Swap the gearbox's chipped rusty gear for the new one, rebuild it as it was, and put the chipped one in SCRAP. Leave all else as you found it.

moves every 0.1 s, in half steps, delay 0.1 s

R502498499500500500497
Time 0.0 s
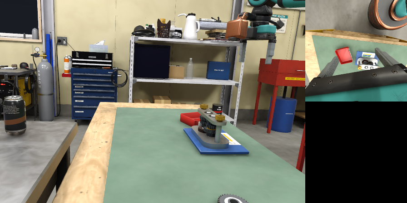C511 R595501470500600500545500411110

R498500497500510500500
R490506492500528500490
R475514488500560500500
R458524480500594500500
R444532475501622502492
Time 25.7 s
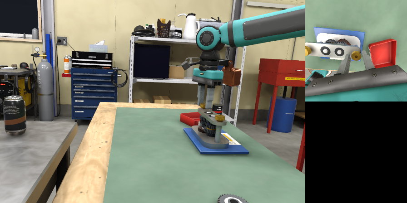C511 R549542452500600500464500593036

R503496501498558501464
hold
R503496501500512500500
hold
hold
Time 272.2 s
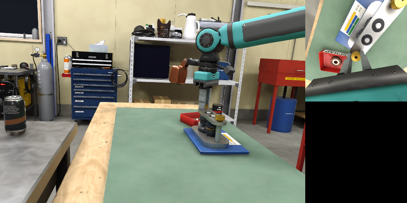C511 R548543452500600500433500425025

R503498498500658500500
R503498498498658501500
R503498498498658501500
R503498498498658501500
R502498499498656501500
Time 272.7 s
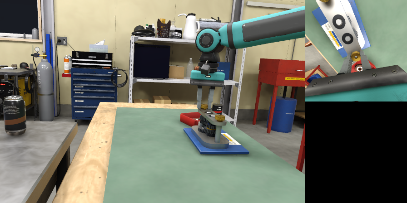C511 R548544452500600500402500518025

R502498499498640501500
R502498499500620500500
R502496499500582500500
R502496499500550500500
hold
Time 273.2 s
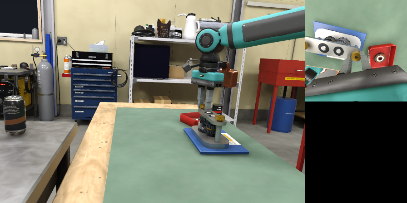C511 R548544452500600500445500584025

hold
hold
hold
hold
R502496499500504500515
hold
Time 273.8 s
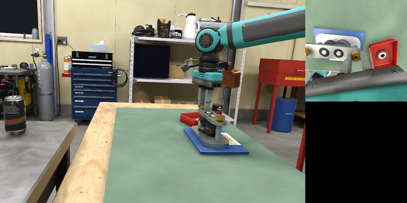C511 R548544452501600500457500590025

hold
hold
R504492499
R504478499
R501456497501500502511
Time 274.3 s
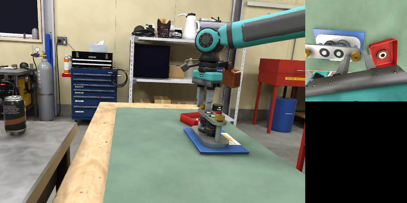C511 R548543452501600500459500591040

R492422496
R483396490500500500514
R475376488
R473378485500500500505
R477400487
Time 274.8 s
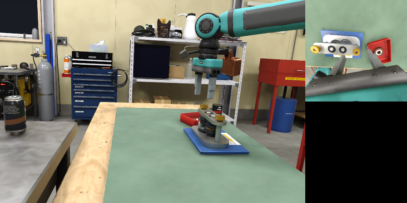C511 R546530451501600500459500591065

R483428490
R493458493
R498478497
hold
hold
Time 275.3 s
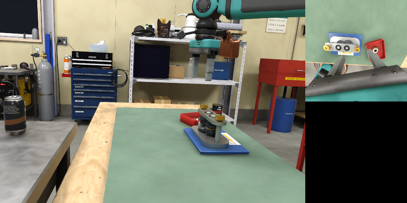C511 R543517449501600500459500591070

hold
hold
hold
hold
hold
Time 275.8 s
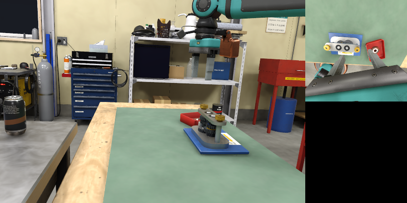C511 R543517449500600500459500591070

hold
hold
hold
hold
hold
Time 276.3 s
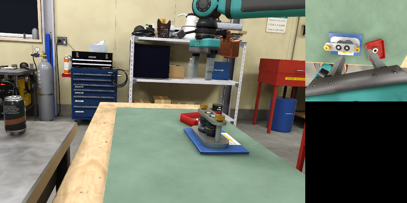C511 R543517449500600500459500591070

done
